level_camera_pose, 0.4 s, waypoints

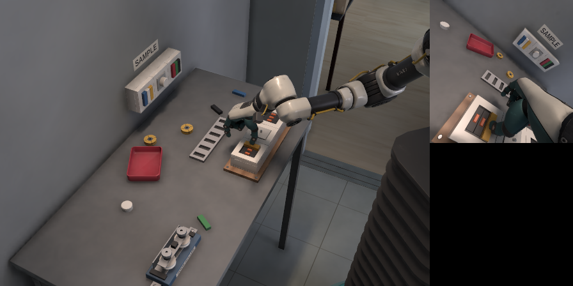R 76 962 1057, 1 100 -1, -89 2 45, 41, tips 15 8 123, 15 86 126, 6 43 74, -10 40 66, -22 39 59. Base. Camera 1042, 0 68 73, 100 0 0
R519741514501600499411502545041t500500500i500500500m500500500r500500500l500500500 B500500500

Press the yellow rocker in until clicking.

R519739513500600500412500547062t499484500i500511500
